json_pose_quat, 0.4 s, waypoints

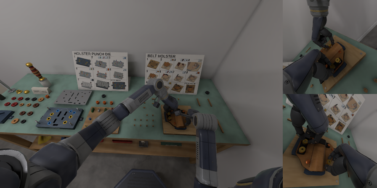R 433 -257 47, -1 1 -100, 95 -32 -1, 9, tips 15 29 124, 15 64 125, 6 43 74, -10 40 66, -22 39 59. L 490 -154 50, 1 1 -100, 20 98 1, 1, tips 15 -37 123, 15 -62 125, 7 -44 67, -10 -40 60, -21 -40 54. Base. Head 3 48. Camera 113 4 640, 67 3 -75, 5 -100 0
{"right": {"position": [0.433, -0.257, 0.047], "rotation": [0.006, -0.813, -0.582, 0.001], "gripper": 0.009, "thumb": [0.015, 0.029, 0.124], "index": [0.015, 0.064, 0.125], "middle": [0.006, 0.043, 0.074], "ring": [-0.010, 0.040, 0.066], "little": [-0.022, 0.039, 0.059]}, "left": {"position": [0.490, -0.154, 0.050], "rotation": [0.003, 0.102, 0.995, 0.004], "gripper": 0.001, "thumb": [0.015, -0.037, 0.123], "index": [0.015, -0.062, 0.125], "middle": [0.007, -0.044, 0.067], "ring": [-0.010, -0.040, 0.060], "little": [-0.021, -0.040, 0.054]}, "base": [0.000, 0.000, 0.000], "head": [0.052, 0.838]}

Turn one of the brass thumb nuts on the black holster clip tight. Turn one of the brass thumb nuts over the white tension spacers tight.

{"right": {"position": [0.433, -0.259, 0.047], "rotation": [0.002, -0.809, -0.588, 0.001], "gripper": 0.011, "thumb": [0.015, 0.028, 0.124], "index": [0.015, 0.066, 0.125], "ring": [-0.010, 0.041, 0.066]}, "left": {"position": [0.488, -0.155, 0.051], "rotation": [-0.001, 0.098, 0.995, 0.002], "gripper": 0.005, "thumb": [0.012, -0.033, 0.123], "index": [0.015, -0.062, 0.124], "middle": [0.007, -0.043, 0.068], "ring": [-0.010, -0.041, 0.060], "little": [-0.021, -0.040, 0.055]}, "head": [0.054, 0.838]}
